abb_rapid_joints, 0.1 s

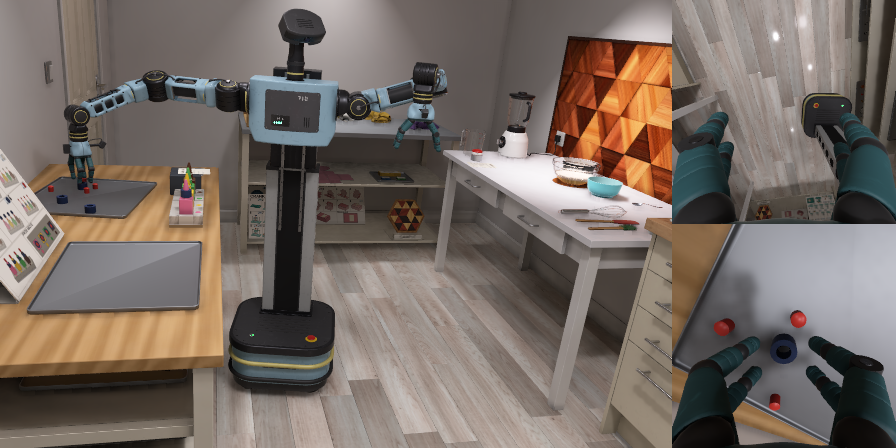R joints 71 105 -97 64 106 -71 -85, 213 -730 887, 0 0 -100, 76 65 0, 49, tips 19 -32 131, 19 33 131, -19 33 131, -19 -33 131. L joints 0 109 15 105 112 -99 109, 388 418 1124, 0 0 -100, 0 -100 0, 112, tips 19 66 131, 19 -66 131, -19 -66 131, -19 66 131. Torso joints 702. Base. Camera 2204 143 1482, -94 2 -33, 0 100 7
T_ROB_R: MoveAbsJ [71.5,105.3,-96.6,63.5,105.9,-70.7,-85.4], vmax, fine, tool0;
T_ROB_R: g_MoveTo 49.5;
T_ROB_R: Set_thumb [18.6,-32.4,131.4];
T_ROB_R: Set_index [18.6,33.3,131.0];
T_ROB_R: Set_middle [-18.6,33.0,130.9];
T_ROB_R: Set_ring [-18.6,-33.4,130.8];
T_ROB_L: MoveAbsJ [0.1,108.6,15.3,105.0,112.3,-99.3,109.4], vmax, fine, tool0;
T_ROB_L: g_MoveTo 111.7;
T_ROB_L: Set_thumb [18.6,66.1,131.1];
T_ROB_L: Set_index [18.6,-66.1,131.0];
T_ROB_L: Set_middle [-18.6,-66.1,131.0];
T_ROB_L: Set_ring [-18.6,66.1,131.0];
Set_torso [701.9];
Set_base [0.0,0.0,0.0];

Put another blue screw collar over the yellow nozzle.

T_ROB_R: MoveAbsJ [71.1,103.8,-100.1,62.3,108.3,-67.5,-86.2], vmax, fine, tool0;
T_ROB_R: g_MoveTo 27.8;
T_ROB_R: Set_thumb [18.6,-20.4,131.4];
T_ROB_R: Set_index [18.6,21.3,131.0];
T_ROB_R: Set_middle [-18.6,21.0,130.9];
T_ROB_R: Set_ring [-18.6,-21.4,130.8];
Set_base [-0.1,-0.1,0.0];
